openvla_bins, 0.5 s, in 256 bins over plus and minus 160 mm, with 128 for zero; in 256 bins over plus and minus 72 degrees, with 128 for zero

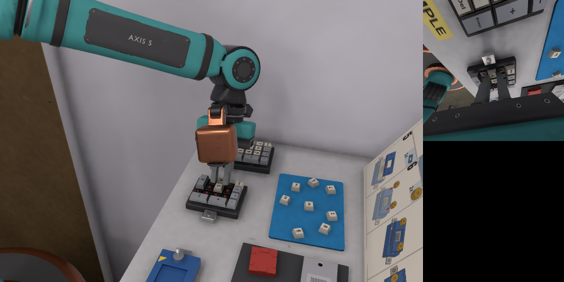R 19 75 815, -10 97 23, 95 16 -26, 15. Camera 566, -1 -82 -57

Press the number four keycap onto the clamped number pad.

129 121 123 129 128 128 70
